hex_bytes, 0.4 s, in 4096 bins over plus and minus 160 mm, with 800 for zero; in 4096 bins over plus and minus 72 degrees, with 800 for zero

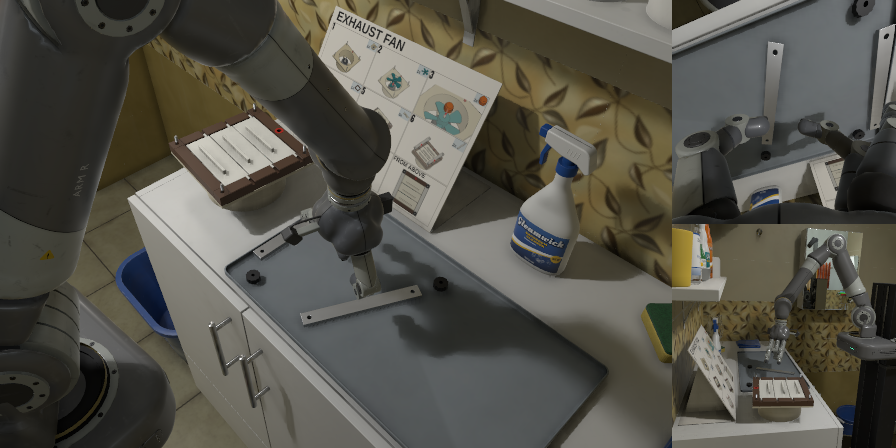R 12 721 611, 1 100 10, -37 -9 93, 34, tips 0 -30 158, 30 124 157, 0 28 160, -30 125 157. Camera 809, -1 71 70, 100 2 0

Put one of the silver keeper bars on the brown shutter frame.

784737955815831883C6C800800800800800800800800800800800800
